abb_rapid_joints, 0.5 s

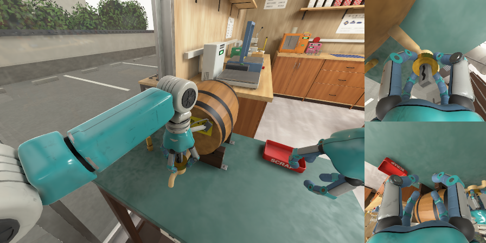R joints 32 63 -60 137 34 -81 14, 344 -255 213, 39 3 -92, 39 90 20, 40, tips 0 -26 123, 27 0 123, 0 27 123, -27 0 123. L joints 36 -7 -30 69 15 -100 110, 434 21 124, 0 -1 -100, -37 -93 1, 45, tips 0 29 122, 29 0 123, 0 -29 122, -30 0 122. Torso joints 653. Base. Head 2 34. Camera 162 2 451, 83 3 -56, 3 -100 0
T_ROB_R: MoveAbsJ [32.3,62.5,-60.0,136.8,34.4,-81.2,13.6], vmax, fine, tool0;
T_ROB_R: g_MoveTo 39.6;
T_ROB_R: Set_thumb [0.0,-26.4,122.9];
T_ROB_R: Set_index [26.6,0.0,123.3];
T_ROB_R: Set_middle [0.0,26.6,123.3];
T_ROB_R: Set_ring [-26.8,0.0,123.1];
T_ROB_L: MoveAbsJ [36.0,-6.8,-30.1,68.6,15.0,-99.7,110.1], vmax, fine, tool0;
T_ROB_L: g_MoveTo 44.5;
T_ROB_L: Set_thumb [0.0,29.1,122.2];
T_ROB_L: Set_index [29.2,0.0,122.5];
T_ROB_L: Set_middle [0.0,-28.8,122.4];
T_ROB_L: Set_ring [-29.6,0.0,122.4];
Set_torso [653.2];
Set_base [0.0,0.0,0.0];
Set_head [1.9,33.9];

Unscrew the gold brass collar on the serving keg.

T_ROB_R: Set_thumb [0.0,-26.9,123.6];
T_ROB_R: Set_index [26.8,0.0,123.5];
T_ROB_R: Set_middle [0.0,26.8,123.5];
T_ROB_R: Set_ring [-26.8,0.0,123.5];
T_ROB_L: MoveAbsJ [39.8,-1.7,-38.5,68.5,25.3,-97.7,73.1], vmax, fine, tool0;
T_ROB_L: g_MoveTo 52.1;
T_ROB_L: Set_thumb [0.0,32.0,122.1];
T_ROB_L: Set_index [33.2,0.0,122.5];
T_ROB_L: Set_middle [0.0,-33.0,122.4];
T_ROB_L: Set_ring [-33.1,0.0,122.4];
Set_base [0.1,0.0,0.0];
Set_head [2.0,33.8];
